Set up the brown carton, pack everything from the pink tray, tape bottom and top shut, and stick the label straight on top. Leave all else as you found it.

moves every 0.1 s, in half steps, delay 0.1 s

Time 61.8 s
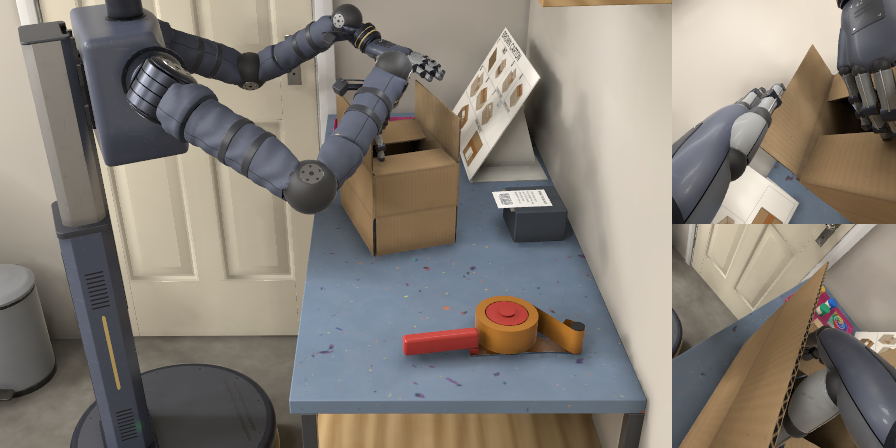C529 R511673647501600498475502597096t515488622i521606624m504606625r487607622l472603603e481656566 L531659686528593476429537560029t555396574i527357597m505347602r482355597l461377585e440661745

Rt502505501
Rt501504501
hold
hold
L500514502
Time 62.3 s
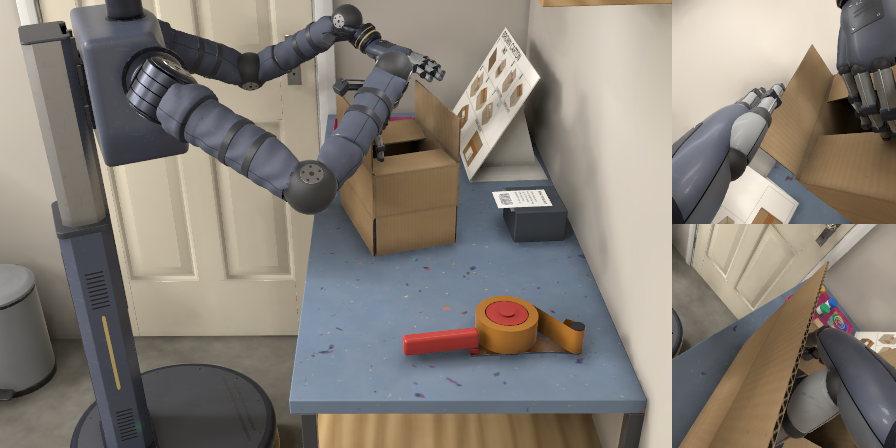C529 R512673647501600498475502597096t516489622i521606624m504607625r487607622l472603603e481656566 L531659686528593476430537561029t555396574i527357597m505347602r482355597l461377585e440661745

Rt500503501 L500534502
L502542500
L502536500
Rm499500500 L496524498
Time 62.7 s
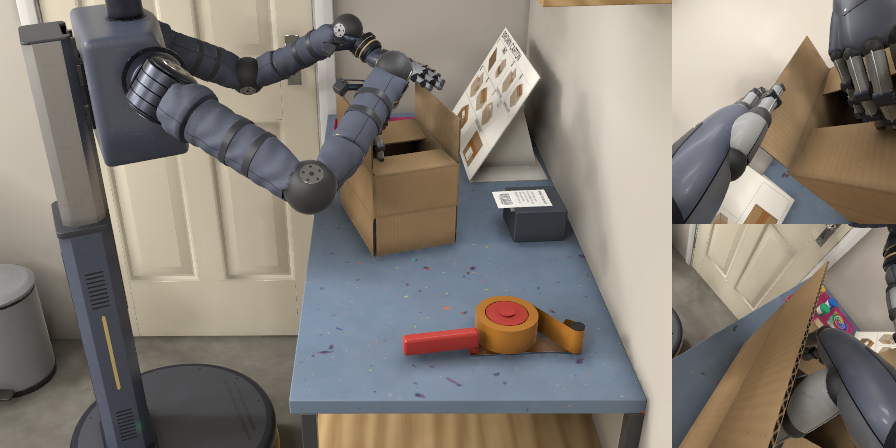C529 R512673647501600498475502597096t516489623i521606624m504607625r487607622l472603603e481656566 L531666686529593475430538560030t555396574i527354594m505347602r482355597l461377585e438665745

Rm499500500 L488514499i500501502
Rm500499500 L478512496i500504506
L465514490i501506507
L461516489
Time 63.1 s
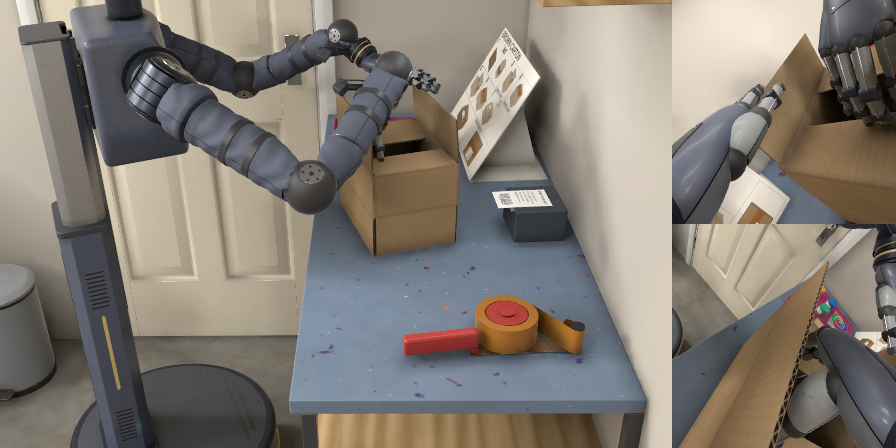C529 R511673647501600498475502597096t516489623i521606624m504607625r487607622l472603603e481656566 L527667685529592475430539560032t555396574i525351590m505347602r482355597l461377585e435668746

Rt499503500 L465520492504500506500i503508510
L476520498509508507500i503506508
L484520505511520511500i504507510
Rt498502500 L495522510513530513500
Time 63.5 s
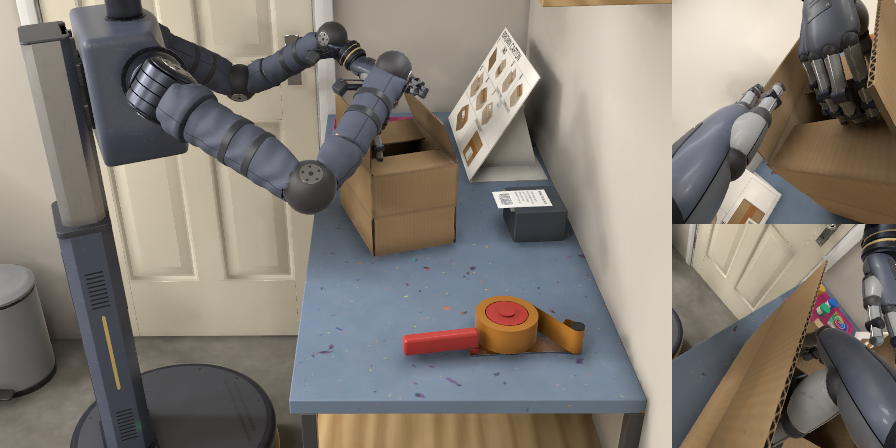C529 R511673647501600498475502597096t516491622i521606624m504606625r487607622l472603603e481656566 L521669684525594476432535564033t555396574i525350588m505347602r482355597l461377585e433669748

L505522514515536513500i504511514
Rm500501500 L513526513517536513500i503514517
Rm500501500 L517528511517534511500i501515517
L519526511517532511500i499514515
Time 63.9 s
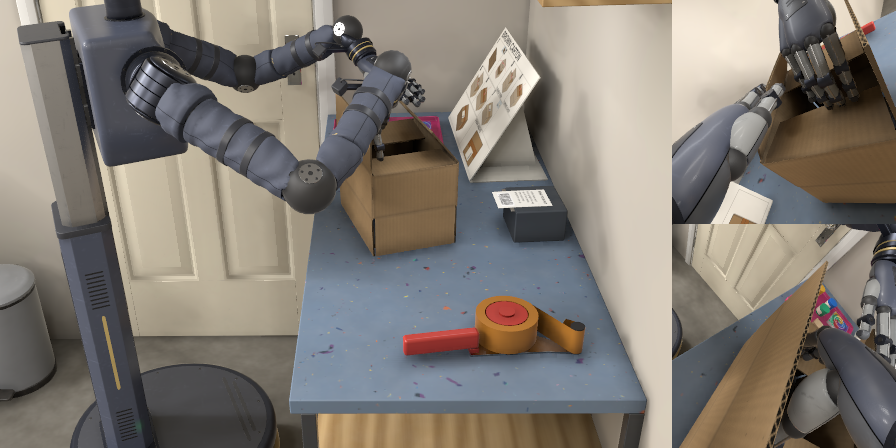C529 R511673647501600498475502597096t515491622i521606624m504606625r487607622l472603603e481656566 L522671687516596477446528580030t555396574i529355595m505347602r482355597l461377585e437664748

L517518509515530509500
L515516509515528507500i500511510
L515516507514526505500i500510510
R504480494 L513516507512520503500i499510509
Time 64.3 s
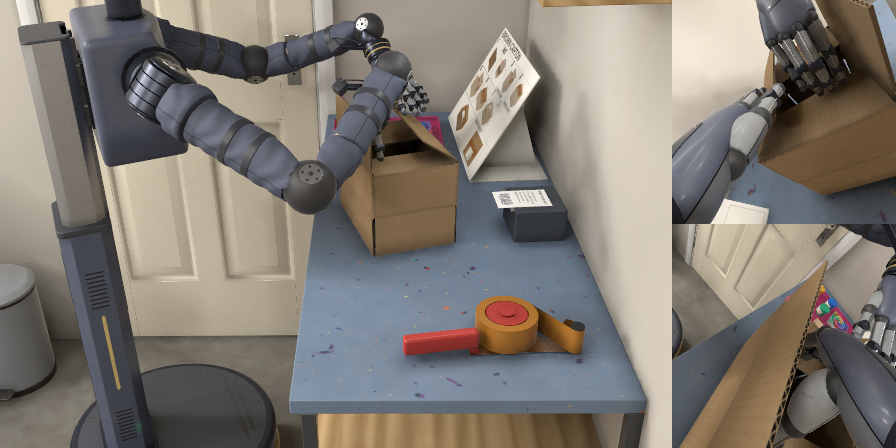C529 R511673647501600498475502597096t515492622i521606624m504606625r487607622l472603603e481656566 L525673689507598482465519592028t555396574i528358598m505347602r482355597l461377585e445655741

R505442486500500502500 L508514505510512503500
R507416479 L504512504510508503500i498508508
R507406479t500497501 L504510504510508503500i498509508
R494410476500500498500t500496501 L506512506512512503500i498507508
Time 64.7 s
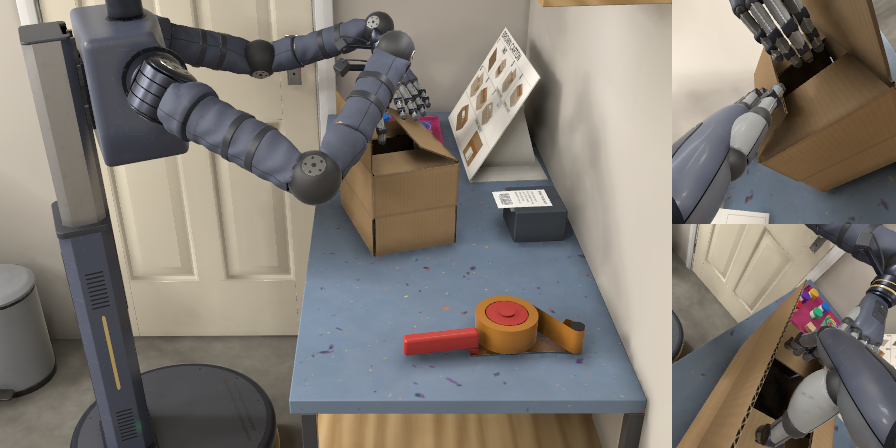C529 R512657644501600498475502597096t515491623i521606624m503607625r487607622l472603603e484649567 L527674689504599485472516595028t555396574i528358598m505347602r482355597l461377585e448651739

R478418473500500496500 L510514503514516503500i498508508
R454442471499500492500t501498500e487470463 L512516503514518503500i498508508
R428468469501500486500 L514516501516520503500i498508508
R411486466501500484500 L510518503514516503500i498507507e518458469
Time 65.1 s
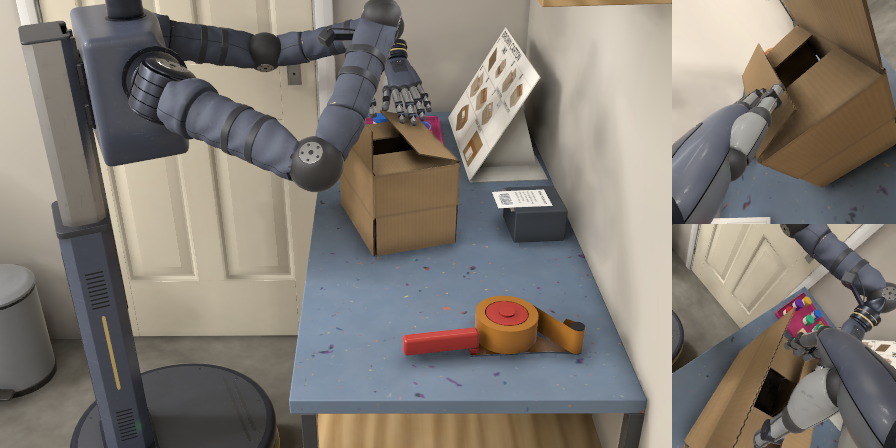C529 R505645639506600498475503597096t515488623i521606624m503607625r487607622l472603603e484644563 L528676690502599490483510598029t555396574i528358598m505347602r482355597l461377585e451646734

R407492466501500484500 L504520502510508501500e505478490
R424512475501500488500 L500526504i498506506e500498502
R453538487499500492500 L500530504i497505505e496506502
R480542495 L500528504e498504502
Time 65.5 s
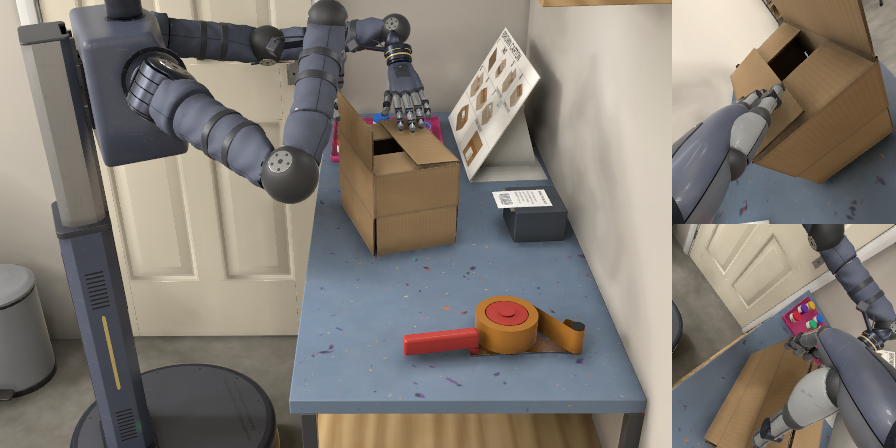C529 R487647632518598499476506597096t516487623i521606624m503607625r487607622l472603603e471641546 L529679690501600493489507599029t555396574i527358599m504345600r482355597l461377585e453641731

R496522498 Li498505505
Li498505505m501503504
Lm501504505
hold
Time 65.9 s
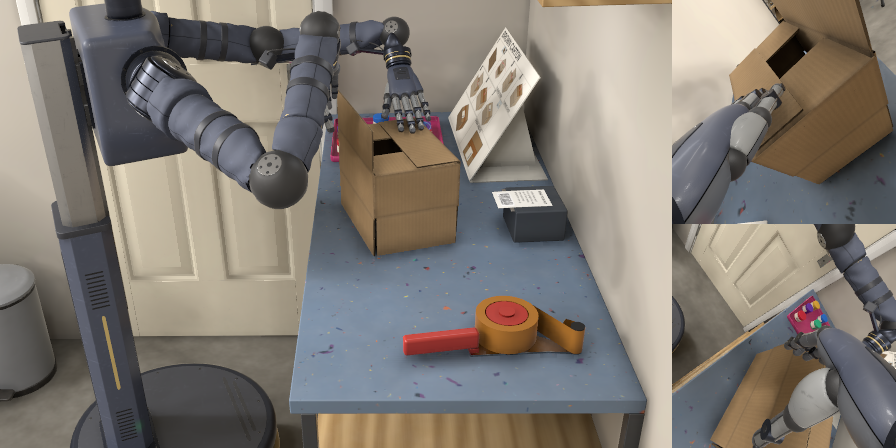C529 R486650632518598499476506597096t515488623i521606624m503607625r487607622l472603603e469641545 L529680690501600491489509599030t555396574i527357597m504344598r482354596l461377585e453642732

Lr500501501
Li498505505m502505506
R506502500 L502514502r500501502
Lm502506506
Lm502506507
Lm502508508r500501501
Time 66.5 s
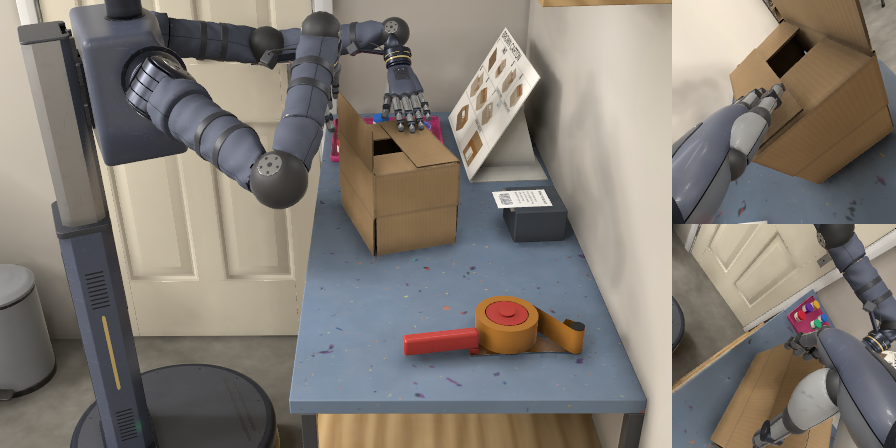C529 R487650631518598499476506597096t515487623i521606624m503607625r487607622l472603603e469641545 L529680690502600491489509599030t555396574i527357597m504344599r482354597l461377585e453642732

Li498504505m502507508
Lm502508508
R502502500 Lm502507508r500500499
R502522500 Li498504504
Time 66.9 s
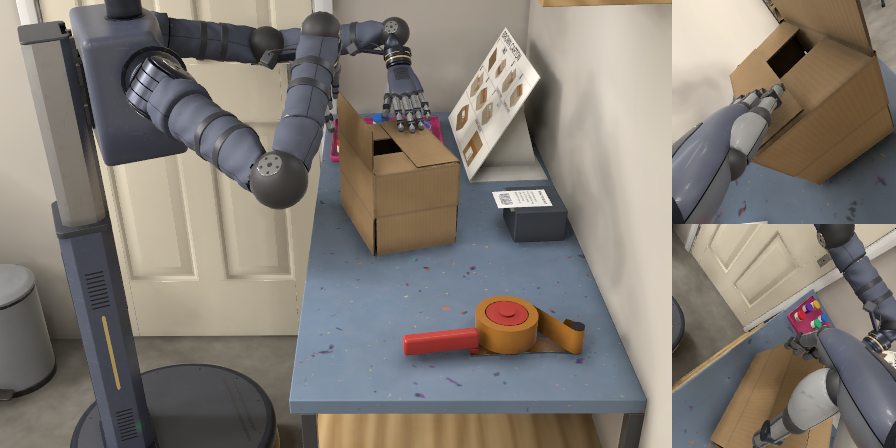C529 R487650631518598499476506597096t515487623i521606624m503607625r487607622l472603603e469641545 L529680690502600491489509599030t555396574i527357598m504345599r482355597l461377585e453642732

R504550500 Li498503503r500501501
R516542503 Lm502508509
R533508508 Li498504504r500501501
R545492511 Lm502509510
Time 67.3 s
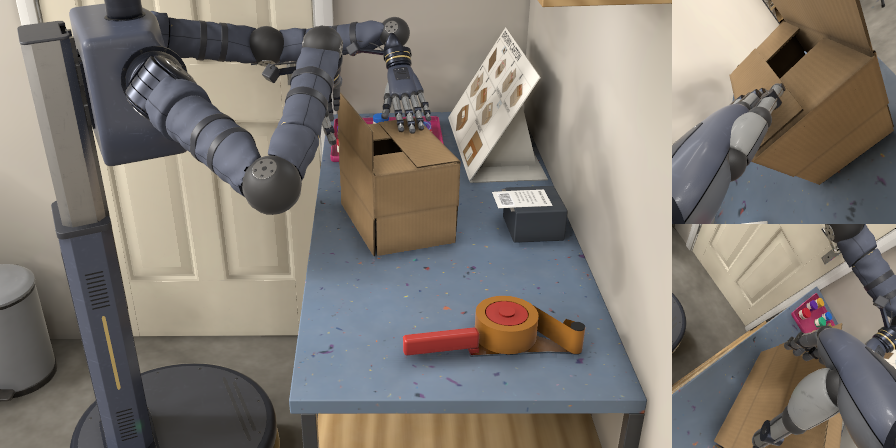C529 R488656631518598499476506597096t515487623i521606624m503607625r487607622l472603603e467643543 L529680690502600491489509599030t555396574i527357597m504344599r482355597l461377585e453642732

R549500513502500498500 Li498503503m502509510
R547510511 Lm502510511r500501501
R547518511500500496500 Lr500501502
R545526511500500496500 Lm502511512r500502502
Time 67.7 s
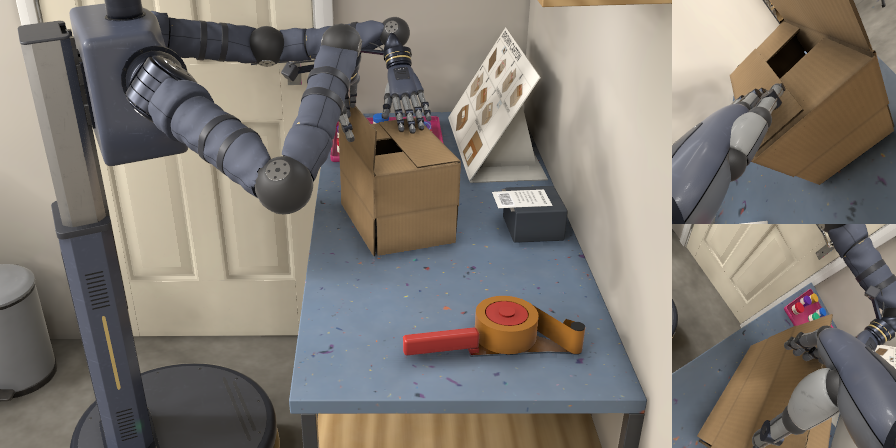C529 R497656634519598500476505597096t515487623i521606624m503607625r487607622l473604602e471646548 L529680690502600491489509599030t555396574i527357597m504345599r482355597l461377585e453642732

R541534509 Lm502511512r500500501
R533536508496502504500l498500500 Lm503511512
R526538506493502513500 Li499502502r501500500
R528532506491500519500 Lr500499499
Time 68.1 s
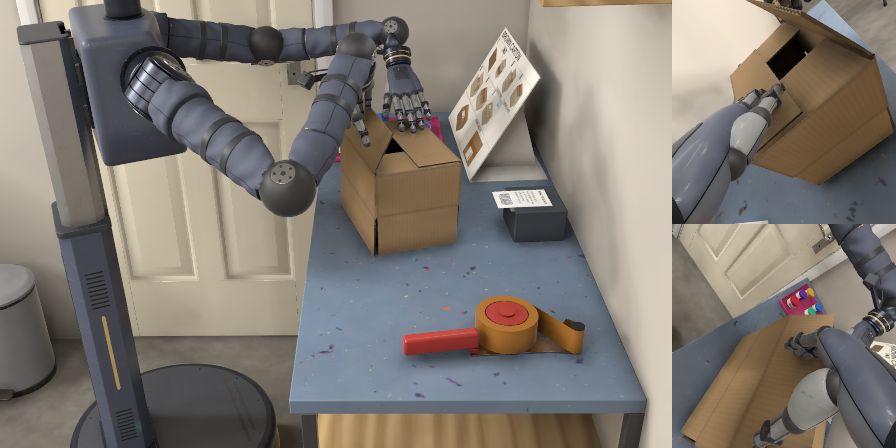C529 R505661636520598501475504597096t515487623i521606624m504607625r490609621l472604603e473649552 L529679690502600491488509599029t555396574i525358598m502345600r482355598l461377585e453642732

R530528506492500523500r497497501 Li501501502m505511511
R528528506490502525500r496496501l500502499 Lm506510511r500500499
R526528506488502529500r496495501 Li502501501m506511511r500501501
R522530504488502529500r496495502 Li502502502
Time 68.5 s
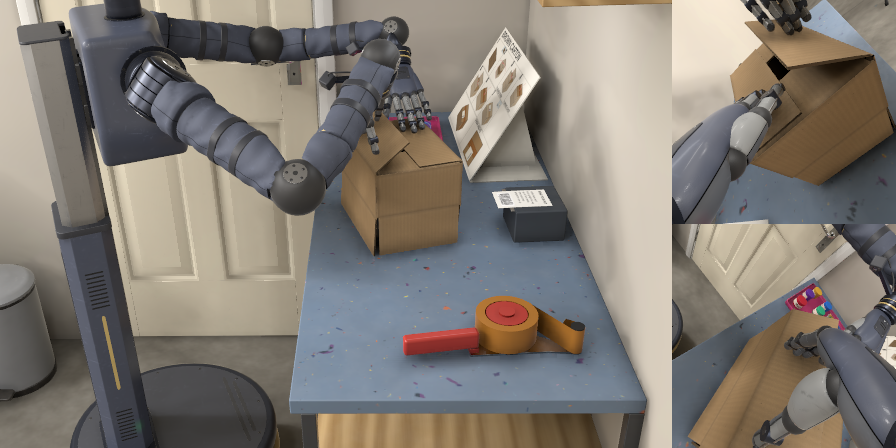C529 R509665637503600498474503596096t515487623i521606624m504607625r490609620l472603603e478651559 L529680690502600491488509599030t555396574i525357598m503345600r482355597l461377585e453642732

R520530503488502525500r495495502 Lm506513513
R514530501491502517500r496495502 Li502501501m506513512
R508528501r497496501 Lm506513513
R504522500494502502500m498499501r500499500 L500504502m505514513
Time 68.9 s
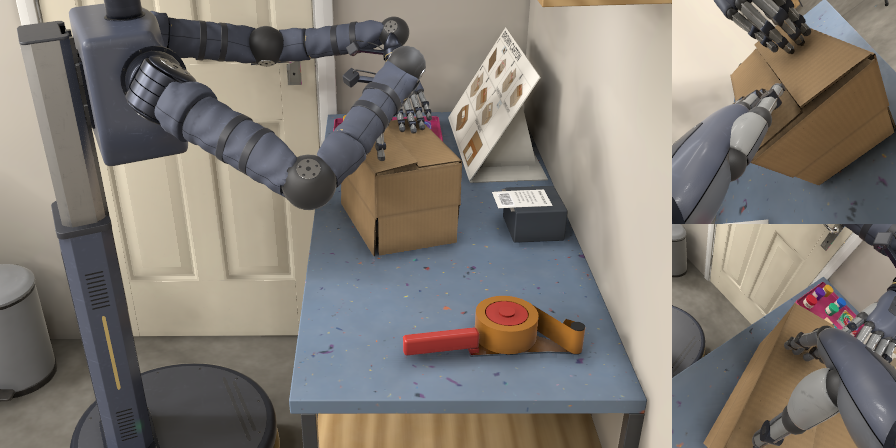C529 R511669638489599494473503596096t515488623i521606624m506607625r485605622l472604602e481653564 L529680690502600491488509599029t555396574i527357598m504345600r482355597l461377585e453642732

Rm497499501r502502500 L498486502i501500500m505514513
Rr502503499 L486486507506498500500i500499499
Rm496498502 L467500516500490494500m504511510e465538577
R502516502 L450512524495486492500i499499499m503509508
